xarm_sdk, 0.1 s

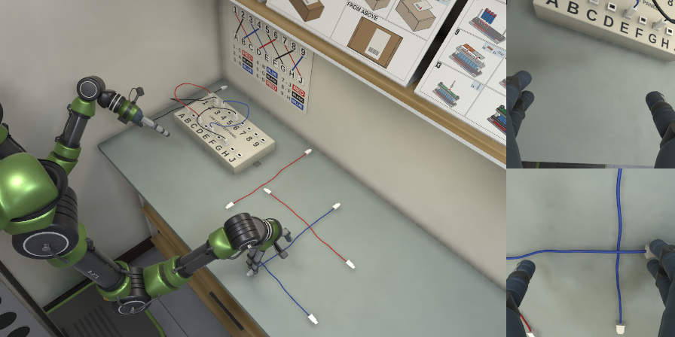R 544 -396 38, 14 -1 -99, -99 5 -14, 122, tips 0 -70 145, 12 69 147, -12 69 147. L 529 178 142, 52 -14 -84, 11 -97 23, 122, tips 0 70 146, 12 -69 147, -12 -69 146. Base. Camera 53 -880 1218, 43 49 -76, 75 -66 0
right.set_servo_cartesian([543.9, -396.4, 38.1, -171.9, -0.2, -92.6])
right.set_gripper_position(822)
right.move_thumb(0.0, -70.0, 145.3)
right.move_index(11.5, 69.1, 146.7)
right.move_middle(-11.5, 69.1, 146.7)
left.set_servo_cartesian([528.8, 177.7, 142.5, 164.9, -29.3, 14.0])
left.set_gripper_position(823)
left.move_thumb(0.0, 69.9, 145.6)
left.move_index(11.5, -69.3, 146.6)
left.move_middle(-11.5, -69.2, 146.5)
base.move(0.0, 0.0, 0.0)

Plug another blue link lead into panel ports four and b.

right.set_servo_cartesian([543.5, -396.7, 30.8, -171.8, -0.2, -92.6])
right.set_gripper_position(818)
right.move_index(11.5, 68.6, 146.5)
right.move_middle(-11.5, 68.7, 146.7)
left.set_servo_cartesian([529.0, 177.8, 142.3, 164.9, -29.3, 14.0])
left.set_gripper_position(820)
left.move_thumb(0.0, 69.8, 145.6)
left.move_index(11.5, -68.6, 147.0)
left.move_middle(-11.5, -69.3, 146.5)
base.move(0.0, -0.2, 0.0)
